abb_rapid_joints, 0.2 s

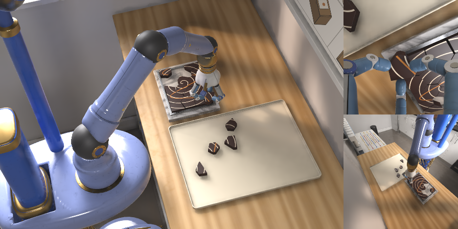R joints -21 44 11 91 -11 46 -85, 511 241 904, 0 -1 -100, -52 85 -1, 34, tips 0 -26 132, 21 12 132, -22 13 132. Torso joints 577. Base. Camera 118 -1040 2428, 12 63 -77, 96 -28 -8
MoveAbsJ [-20.6,43.9,11.0,91.5,-11.3,46.1,-85.1], vmax, fine, tool0;
g_MoveTo 34.0;
Set_thumb [0.0,-26.0,132.2];
Set_index [21.0,11.8,132.4];
Set_middle [-21.5,12.7,132.3];
Set_torso [577.3];
Set_base [0.0,0.0,0.0];

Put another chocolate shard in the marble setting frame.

MoveAbsJ [-23.9,47.3,16.3,85.9,-16.0,49.2,-95.8], vmax, fine, tool0;
g_MoveTo 19.2;
Set_thumb [0.0,-20.0,129.1];
Set_index [13.2,7.7,128.3];
Set_middle [-13.5,6.7,127.3];
Set_base [0.1,-0.1,0.0];
